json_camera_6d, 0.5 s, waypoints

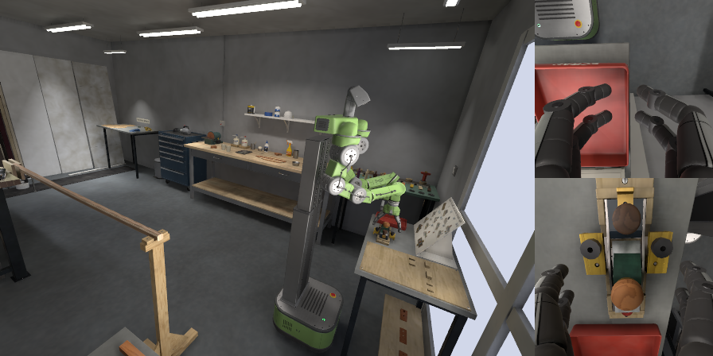R 763 305 1506, -8 94 33, -87 -23 44, 126, tips 18 -74 147, 18 74 147, -18 74 146, -18 -74 147. L 876 242 1768, -7 95 31, 54 -23 81, 29, tips 18 23 147, 18 -23 146, -18 -22 146, -18 22 146. Base. Camera 766, 8 -94 -32
{"right": {"position": [0.763, 0.305, 1.506], "rotation": [-0.486, 0.257, -0.835, -0.870, -0.228, 0.437], "gripper": 0.126, "thumb": [0.018, -0.074, 0.147], "index": [0.018, 0.074, 0.147], "middle": [-0.018, 0.074, 0.146], "ring": [-0.018, -0.074, 0.147]}, "left": {"position": [0.876, 0.242, 1.768], "rotation": [-0.839, -0.229, 0.494, 0.539, -0.226, 0.811], "gripper": 0.029, "thumb": [0.018, 0.023, 0.147], "index": [0.018, -0.023, 0.146], "middle": [-0.018, -0.022, 0.146], "ring": [-0.018, 0.022, 0.146]}, "base": [0.000, 0.000, 0.000]}

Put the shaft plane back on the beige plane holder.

{"right": {"position": [0.770, 0.228, 1.480], "rotation": [-0.478, 0.256, -0.840, -0.875, -0.227, 0.428], "gripper": 0.126, "thumb": [0.018, -0.073, 0.146], "index": [0.018, 0.074, 0.147], "middle": [-0.018, 0.074, 0.146], "ring": [-0.018, -0.074, 0.147]}, "left": {"position": [0.882, 0.172, 1.745], "rotation": [-0.833, -0.242, 0.498, 0.547, -0.223, 0.807], "gripper": 0.030, "thumb": [0.018, 0.023, 0.146], "index": [0.018, -0.023, 0.146], "middle": [-0.018, -0.022, 0.146], "ring": [-0.018, 0.023, 0.146]}, "base": [0.000, 0.000, 0.000]}
